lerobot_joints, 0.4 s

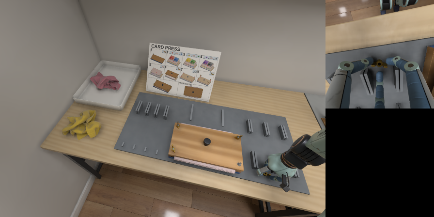R joints 27 34 124 10 17 -88, 335 -181 30, -1 0 -100, 63 78 0, 35, tips 0 -26 146, 22 13 146, -22 13 146. Torso joints 293. Base. Camera 44 227 738, 60 14 -79, 23 -97 0
{"j1.pos": 26.6, "j2.pos": 33.9, "j3.pos": 124.3, "j4.pos": 10.4, "j5.pos": 16.5, "j6.pos": -87.6, "grip.pos": 25, "thumb_x.pos": 0.0, "thumb_y.pos": -25.9, "thumb_z.pos": 146.4, "index_x.pos": 22.0, "index_y.pos": 12.7, "index_z.pos": 146.4, "middle_x.pos": -22.2, "middle_y.pos": 12.9, "middle_z.pos": 146.1, "t1.pos": 293.4, "forward.pos": 0.0, "left.pos": 0.0, "turn_left.pos": 0.0}

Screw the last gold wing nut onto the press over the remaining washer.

{"j1.pos": 26.6, "j2.pos": 34.7, "j3.pos": 124.2, "j4.pos": 10.9, "j5.pos": 15.7, "j6.pos": -88.2, "grip.pos": 24, "thumb_x.pos": 0.0, "thumb_y.pos": -23.5, "thumb_z.pos": 146.4, "index_x.pos": 20.1, "index_y.pos": 11.8, "index_z.pos": 146.4, "middle_x.pos": -20.9, "middle_y.pos": 12.0, "middle_z.pos": 146.1, "t1.pos": 293.4, "forward.pos": 0.0, "left.pos": 0.0, "turn_left.pos": 0.0}
